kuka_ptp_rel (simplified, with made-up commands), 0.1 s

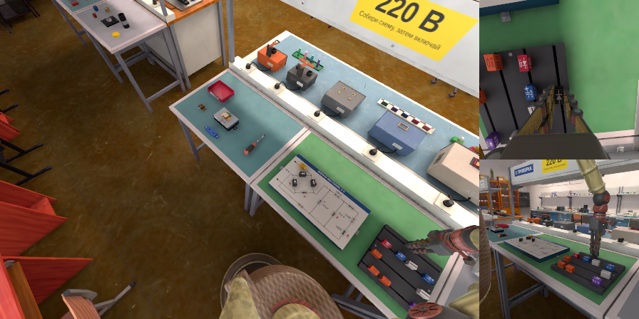R joints 13 53 23 68 0 36 -107, 697 -149 68, -1 0 -100, 100 7 -1, 19. Torso joints 383. Base. Camera 20 241 1054, 25 38 -89, 82 -57 -1

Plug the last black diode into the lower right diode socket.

PTP_REL {A1 -0.36, A2 -1.56, A3 0.15, A4 1.14, A5 0.04, A6 0.24, A7 2.83}
GRIP(0.3)
